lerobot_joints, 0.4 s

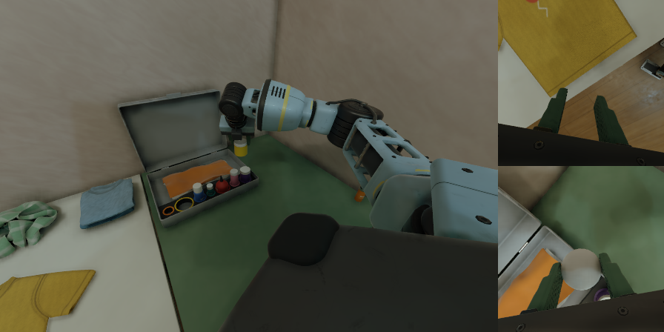R joints 117 67 -81 92 60 -92 81, 574 -533 922, 25 -41 -88, -85 -53 0, 49. L joints 130 70 -86 132 91 -91 -9, 424 296 947, 21 -1 -98, -92 -34 -19, 37. Torso joints 348. Base. Head -53 37. Camera 186 -69 1263, 48 -64 -60, -80 -60 0
{"right_j1.pos": 117.5, "right_j2.pos": 67.1, "right_j3.pos": -80.8, "right_j4.pos": 91.6, "right_j5.pos": 60.3, "right_j6.pos": -91.7, "right_j7.pos": 80.6, "right_grip.pos": 44, "left_j1.pos": 130.3, "left_j2.pos": 69.8, "left_j3.pos": -85.6, "left_j4.pos": 131.7, "left_j5.pos": 90.5, "left_j6.pos": -91.5, "left_j7.pos": -8.6, "left_grip.pos": 34, "t1.pos": 348.4, "forward.pos": 0.0, "left.pos": 0.0, "turn_left.pos": 0.0, "pan.pos": -53.1, "tilt.pos": 37.1}

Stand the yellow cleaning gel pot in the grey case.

{"right_j1.pos": 119.4, "right_j2.pos": 57.1, "right_j3.pos": -81.7, "right_j4.pos": 96.3, "right_j5.pos": 61.5, "right_j6.pos": -101.7, "right_j7.pos": 96.9, "right_grip.pos": 36, "left_j1.pos": 130.4, "left_j2.pos": 69.8, "left_j3.pos": -85.5, "left_j4.pos": 131.7, "left_j5.pos": 90.7, "left_j6.pos": -91.6, "left_j7.pos": -8.6, "left_grip.pos": 34, "t1.pos": 346.9, "forward.pos": 0.0, "left.pos": 0.0, "turn_left.pos": 0.0, "pan.pos": -53.0, "tilt.pos": 37.1}
